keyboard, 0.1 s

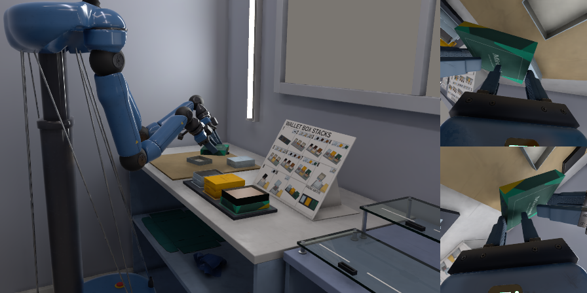R -27 395 1802, 55 71 44, -11 -46 88, 33. L -11 394 1900, 46 80 -38, 26 29 92, 52. Base. Camera 513, 0 21 98, 100 -1 0

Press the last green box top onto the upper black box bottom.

R> d4 r2 s18 e3 x1 L> d9 r2 s20 e4 x1
